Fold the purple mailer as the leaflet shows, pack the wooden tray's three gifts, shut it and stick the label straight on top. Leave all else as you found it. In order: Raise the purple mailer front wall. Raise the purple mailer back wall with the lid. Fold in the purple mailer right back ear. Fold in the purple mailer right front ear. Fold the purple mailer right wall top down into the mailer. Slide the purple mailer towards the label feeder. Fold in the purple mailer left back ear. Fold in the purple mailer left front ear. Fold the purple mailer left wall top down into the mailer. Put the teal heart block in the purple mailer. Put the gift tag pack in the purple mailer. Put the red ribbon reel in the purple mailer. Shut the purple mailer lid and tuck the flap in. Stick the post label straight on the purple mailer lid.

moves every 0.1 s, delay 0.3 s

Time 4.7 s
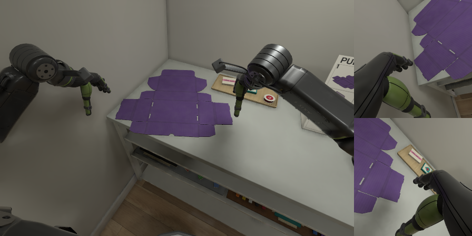C549 R551596357500600499522501598096t515488623i521606624m504606625r487607622l472604602e603572286 L434597358501600500478501403096t515512623i521394624m504394625r487393622l472396602e387585281 E514548

L534516499497501496500e515512512
L542518498497502495500e518512514
L551518497497503495500e523514517
L559518494496503495500e528515521
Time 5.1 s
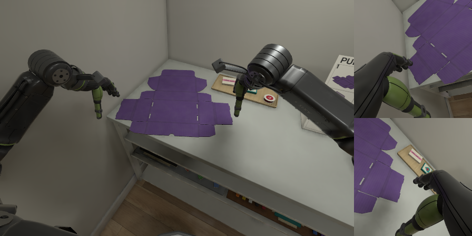C549 R551596357500600499522501598096t515488623i521606624m504606625r487607622l472604602e603572286 L445603358505600496477497403096t515512623i521394624m504394625r487393622l472396602e392589286 E514548

L567516491497504496500e532513523
L572514487498505497500e536511525
L576510482499507497500e539508525
L576507477500508498500e541505525
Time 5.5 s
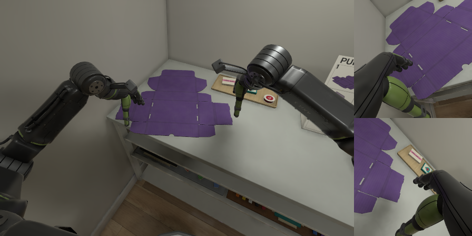C549 R551597357500600499522501598096t515488623i521606624m504606625r487607622l472604602e602573286 L470612356512599490472494404096t515512623i521394624m504394625r487393622l472396602e403596294 E514548

R500498499 L576504472501508498500e544501525
L573502468503509499500e544497523
L569500465505509500500e544493521
L562499462506509501500e544490519
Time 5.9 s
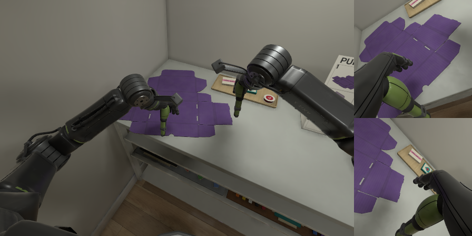C549 R551596357500600499522501598096t515488623i521606624m504606625r487607622l472604602e602572286 L503616347513598488461494408096t515512623i521394624m504394625r487393622l472396602e421598306 E514548

L554499462506509501500e541488516
L547499463507509501500e537486514
L538500466507509501500e533485511
L531501469507508501500e530487508
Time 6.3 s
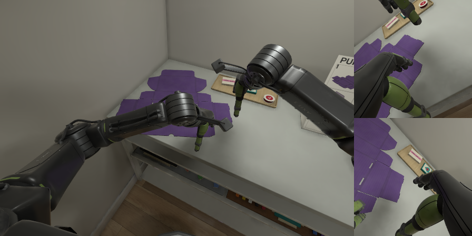C549 R551597357500600499522501598096t515488623i521606624m504606625r487607622l472604602e602573286 L531616332510599495449501414096t515512623i521394624m504394625r487393622l472396602e440594315 E514548

L523501474507506500500e525488505
L518501478506505500500e520489504
L513501484504504500500e515491503
L507501490503503500500e510495501
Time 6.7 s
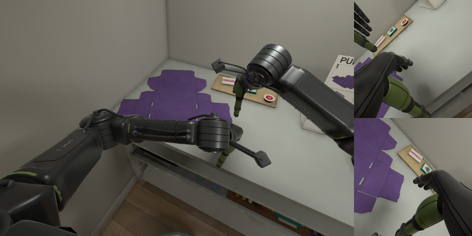C549 R551596357499600499522501598096t515488623i521606624m504606625r487607622l472604602e602572286 L545617320508600505439509421096t515512623i521394624m504394625r487393622l472396602e454587319 E514548

L503500494e504498500
hold
hold
hold
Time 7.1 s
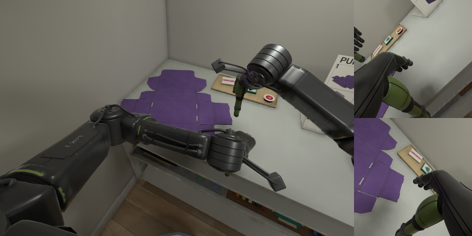C549 R551596357499600499522501598096t515488623i521606624m504606625r487607622l472604602e602573286 L550618315508599509436512425096t515512623i521394624m504394625r487393622l472396602e459585320 E514548

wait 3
L498498499
hold
hold
L499498499
hold
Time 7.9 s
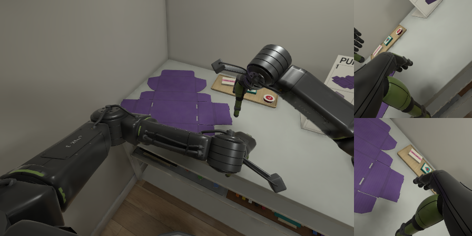C549 R551597357499600499522501598096t515488623i521606624m504606625r487607622l472604602e602573286 L549618315508599509436512424096t515512623i521394624m504394625r487393622l472396602e458585320 E514548

hold
B502499505
B506498516
B511496530
B515495543
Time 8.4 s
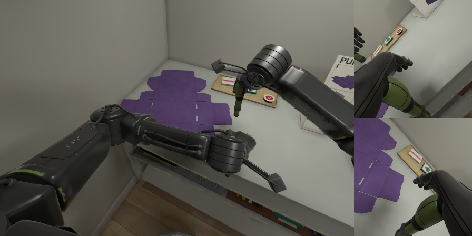C549 R551597357499600499522501598096t515488623i521606624m504606625r487607622l472604602e602573286 L549617315508599509436512424096t515512623i521394624m504394625r487393622l472396602e458585320 E514548

B519494554
B523493562
B525492568
B526491572
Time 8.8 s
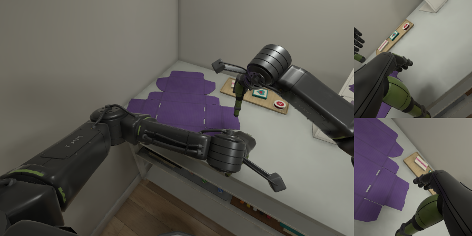C549 R551597357499600499522501598096t515488623i521606624m504606625r487607622l472604602e601573290 L549617316508599509436512425096t515512623i521394624m504394625r487393622l472396602e457585320 E514548

B527491574
L499499498 B526492573
B525493569
L498499499500500500500 B522493562
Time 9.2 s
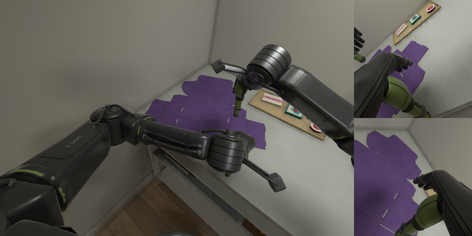C549 R551597357499600499522501598096t515488623i521606624m504606625r487607622l472604602e601573286 L549617315508599509436512424096t515512623i521394624m504394625r487393622l472396602e458585320 E514548

B519494554
B515495544
B511496531
B507497518
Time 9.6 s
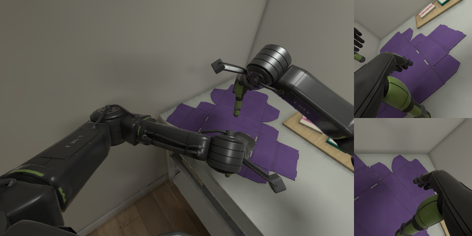C549 R550597356499600499522501598096t515488623i521606624m504606625r487607622l472604602e601573288 L549618315508599509436512424096t515512623i521394624m504394625r487393622l472396602e457585319 E514548

hold
hold
hold
hold
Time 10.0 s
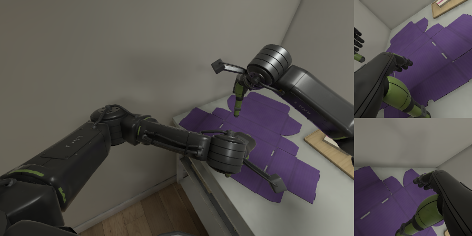C549 R551597356499600499522501598096t515488623i521606624m504606625r487607622l472604602e602573285 L549618315508599509436512424096t515512623i521394624m504394625r487393622l472396602e458585319 E514548

hold
E499500
E486498
E459494
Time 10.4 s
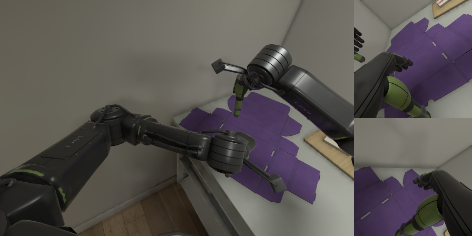C549 R551596357499600499522501598096t515488623i521606624m504606625r487607622l472604602e602573286 L549617315508599509436512425096t515512623i521394624m504394625r487393622l472396602e459585320 E514548

E428489
E407487
E406487
E427490
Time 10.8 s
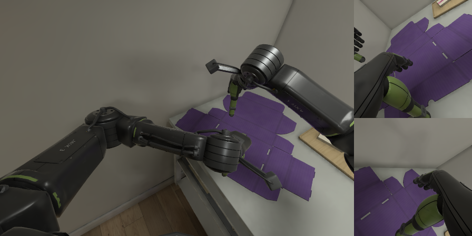C548 R538597361499600499512501599096t515488623i521606624m504606625r487607622l472604602e596573295 L541618319507599510443512419096t515512623i521394624m504394625r487393622l472396602e450585315 E508547

hold
hold
hold
hold
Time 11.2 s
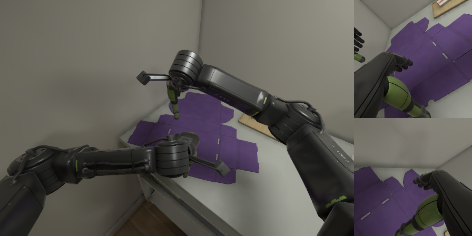C545 R489598364500600499476501597096t515488623i521606624m504606625r487607622l472604602e566574324 L507619326503599512476512404096t515512623i521394624m504394625r487393622l472396602e423586289 E487544

hold
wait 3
R499499498499500501500
R497501496498499502500
R495503495497498503500
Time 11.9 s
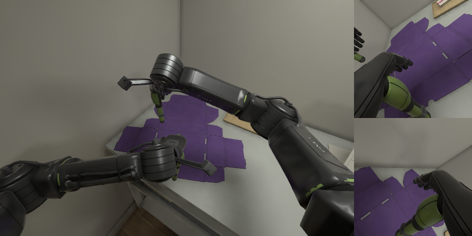C545 R484598363500600499472501596096t515488623i521606624m504606625r487607622l472604602e563574326 L503619326502599512480512403096t515512623i521394624m504394625r487393622l472396602e421586286 E485544

R493505493495498504500e500500500
R490506491493498506500e502499500
R488506489492497508500e503502499
R487506486490497510500e503505498
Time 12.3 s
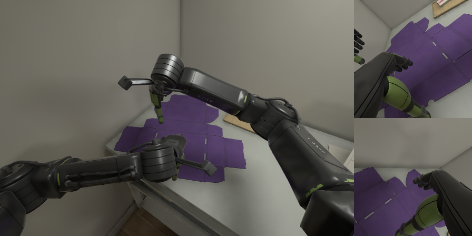C545 R482599362496600495470504595096t515488623i521606624m504606625r487607622l472604602e563575326 L503619326502599512480512403096t515512623i521394624m504394625r487393622l472396602e421586286 E485544

R485506484488498512500e504505498
R484505483487498513500e505505498
R482503482485498514500e504505498
R481499481483499516500e505504498
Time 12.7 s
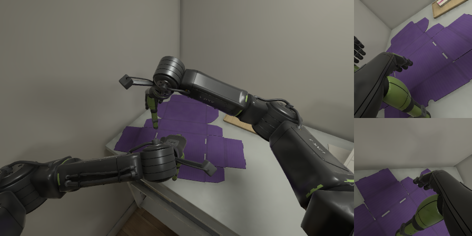C545 R477602356484597481466513593096t515488623i521606624m504606625r487607622l472604602e565576325 L503619326502599512480512403096t515512623i521394624m504394625r487393622l472396602e421586286 E485544

R480496480482500518500e506506497
R481492481480501520500e506506497
R481487483478503521500e507507496
R483483486477505522500e507508496
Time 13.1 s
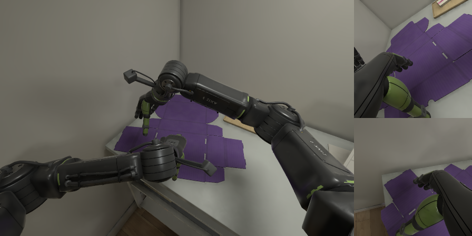C545 R468603347464583458459527587096t515488623i521606624m504606625r487607622l472604602e567578324 L503619326502599512480512403096t515512623i521394624m504394625r487393622l472396602e421586286 E485544

R484478491475507523500e507508496
R487474498473510523500e507507496
R490470506472512524500e508507495
R495468514470514525500e508508495
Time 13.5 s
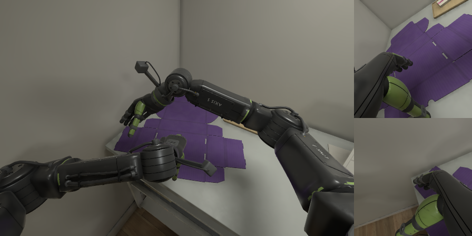C545 R459595340440549437453541578096t515488623i521606624m504606625r487607622l472604602e570581323 L503619326502599512480512403096t515512623i521394624m504394625r487393622l472396602e421586286 E485544

R500470524468516525500e508509494
R506471534467519524500e508508494
R511472542466521525500e507508494
R515473548465523526500e504508495
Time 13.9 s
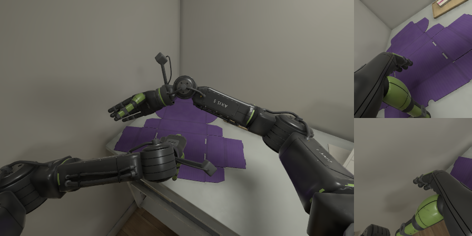C545 R455580345419494441449556565096t515488623i521606624m504606625r487607622l472604602e574584320 L503619326502599512480512403096t515512623i521394624m504394625r487393622l472396602e421586286 E485544

R517475550464524526500e501507497
R517476546466523526500e496506499
R515481539467522524500
R514487534467521522500
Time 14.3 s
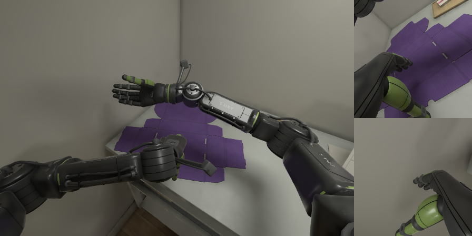C545 R460567367419443487445567549096t515488623i521606624m504606625r487607622l472604602e576587318 L503619326502599512480512403096t515512623i521394624m504394625r487393622l472396602e421586286 E485544

R515495529468520521500
R515504524468519519500
R514511518469518516500e487504501
R514514512471518513500e486504501
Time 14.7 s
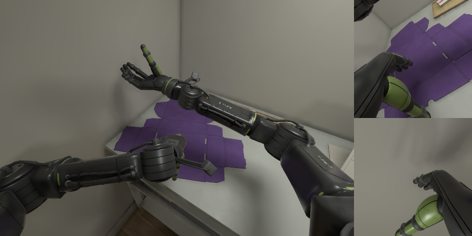C545 R468560387448427545435568534096t515488623i521606624m504606625r487607622l472604602e572588319 L503619326502599512480512403096t515512623i521394624m504394625r487393622l472396602e421586286 E485544

R514517508473518508500e487500503
R518522508476519501500
R525532510477520493500
R534544511476521486500
